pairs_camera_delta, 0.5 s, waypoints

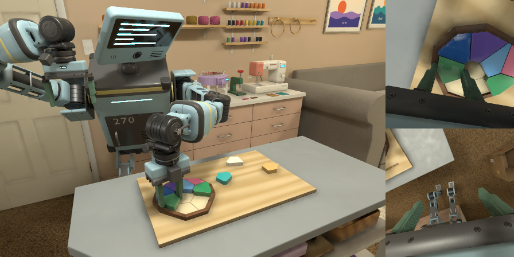R -381 -88 718, 3 94 35, -98 10 -18, 110. L -63 195 628, 3 94 35, 83 -22 52, 46. Camera 1302, -3 -94 -35

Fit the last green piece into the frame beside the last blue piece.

R: position x=+0 y=+0 z=+0 | L: position x=-2 y=+3 z=+0 rotation rx=+0.3 ry=-0.1 rz=+0.4 grip=+10
